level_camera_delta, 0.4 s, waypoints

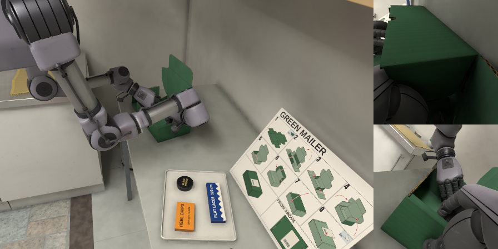R -15 674 889, -10 97 24, -52 -26 82, 11, tips 17 35 125, 22 62 124, 5 61 124, -12 44 56, -28 41 51. L -84 697 1085, 66 60 45, -56 -1 83, 0, tips 16 -39 123, 21 -53 125, 5 -51 126, -12 -43 55, -28 -40 51. Base. Camera 722, 4 59 81, 100 -7 0

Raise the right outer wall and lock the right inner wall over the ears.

R499500501500500499489t500517494i500498499m500497498r500499500l500500500 L499500501t502483493i499509497m500507497r500501501l500500500 B500500500
